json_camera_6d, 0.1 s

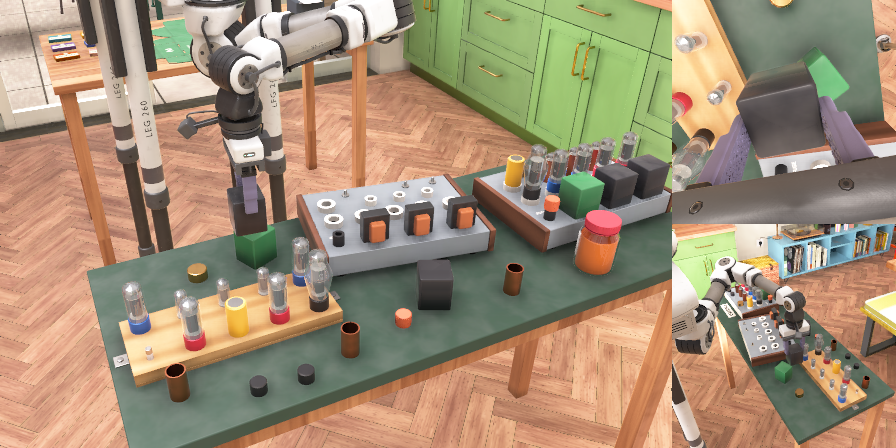R -153 -47 1121, 0 84 54, -32 -51 79, 57. Base. Camera 729, -1 -84 -54
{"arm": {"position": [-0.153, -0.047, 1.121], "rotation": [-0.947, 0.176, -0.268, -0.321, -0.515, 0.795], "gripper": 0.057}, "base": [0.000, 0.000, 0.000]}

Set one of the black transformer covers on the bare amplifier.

{"arm": {"position": [-0.110, -0.058, 1.122], "rotation": [-0.881, 0.265, -0.392, -0.473, -0.477, 0.741], "gripper": 0.047}, "base": [0.000, 0.000, 0.000]}
